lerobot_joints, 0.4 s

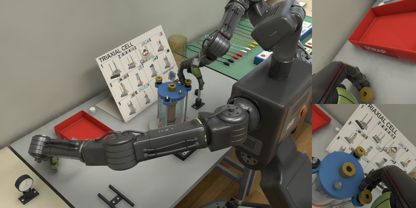R joints 123 12 -95 125 86 -89 111, 337 21 226, -3 -6 -100, 100 1 -3, 62, tips 8 -1 123, 24 74 125, 6 78 126, -10 40 66, -22 39 60. L joints 85 60 -109 44 141 -51 -66, 557 528 17, 0 -1 -100, -87 50 -1, 38, tips 15 -20 124, 24 -73 125, 6 -74 126, -10 -40 66, -22 -39 59. Torso joints 364. Base. Camera -286 909 965, 53 -59 -62, -74 -67 1
{"right_j1.pos": 123.3, "right_j2.pos": 12.1, "right_j3.pos": -94.7, "right_j4.pos": 124.7, "right_j5.pos": 86.0, "right_j6.pos": -88.9, "right_j7.pos": 110.5, "right_grip.pos": 65, "right_thumb_x.pos": 8.0, "right_thumb_y.pos": -1.1, "right_thumb_z.pos": 123.3, "right_index_x.pos": 24.1, "right_index_y.pos": 73.6, "right_index_z.pos": 125.3, "right_middle_x.pos": 5.9, "right_middle_y.pos": 78.4, "right_middle_z.pos": 126.0, "right_ring_x.pos": -9.9, "right_ring_y.pos": 39.9, "right_ring_z.pos": 66.2, "right_little_x.pos": -21.5, "right_little_y.pos": 38.7, "right_little_z.pos": 59.5, "left_j1.pos": 84.9, "left_j2.pos": 60.3, "left_j3.pos": -109.2, "left_j4.pos": 44.3, "left_j5.pos": 141.2, "left_j6.pos": -50.8, "left_j7.pos": -65.5, "left_grip.pos": 40, "left_thumb_x.pos": 14.9, "left_thumb_y.pos": -20.2, "left_thumb_z.pos": 124.4, "left_index_x.pos": 23.9, "left_index_y.pos": -73.0, "left_index_z.pos": 125.2, "left_middle_x.pos": 6.3, "left_middle_y.pos": -73.6, "left_middle_z.pos": 126.0, "left_ring_x.pos": -9.9, "left_ring_y.pos": -40.1, "left_ring_z.pos": 65.8, "left_little_x.pos": -21.6, "left_little_y.pos": -38.8, "left_little_z.pos": 59.4, "t1.pos": 364.4, "forward.pos": 0.0, "left.pos": 0.0, "turn_left.pos": 0.0}

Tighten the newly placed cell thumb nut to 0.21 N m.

{"right_j1.pos": 117.5, "right_j2.pos": 22.4, "right_j3.pos": -92.6, "right_j4.pos": 128.2, "right_j5.pos": 81.5, "right_j6.pos": -74.5, "right_j7.pos": 79.9, "right_grip.pos": 38, "right_thumb_x.pos": 14.9, "right_thumb_y.pos": 20.2, "right_thumb_z.pos": 124.6, "right_index_x.pos": 23.5, "right_index_y.pos": 73.1, "right_index_z.pos": 125.3, "right_middle_x.pos": 6.6, "right_middle_y.pos": 69.8, "right_middle_z.pos": 124.6, "right_ring_x.pos": -10.0, "right_ring_y.pos": 40.0, "right_ring_z.pos": 65.5, "right_little_x.pos": -21.3, "right_little_y.pos": 38.7, "right_little_z.pos": 59.6, "left_j1.pos": 84.2, "left_j2.pos": 59.3, "left_j3.pos": -108.8, "left_j4.pos": 42.6, "left_j5.pos": 141.8, "left_j6.pos": -51.3, "left_j7.pos": -66.2, "left_grip.pos": 40, "left_thumb_x.pos": 14.9, "left_thumb_y.pos": -20.5, "left_thumb_z.pos": 124.4, "left_index_x.pos": 23.9, "left_index_y.pos": -73.0, "left_index_z.pos": 125.2, "left_middle_x.pos": 6.2, "left_middle_y.pos": -73.1, "left_middle_z.pos": 125.3, "left_ring_x.pos": -10.0, "left_ring_y.pos": -40.3, "left_ring_z.pos": 65.2, "left_little_x.pos": -21.4, "left_little_y.pos": -38.8, "left_little_z.pos": 59.4, "t1.pos": 365.1, "forward.pos": 0.4, "left.pos": -0.4, "turn_left.pos": 0.0}
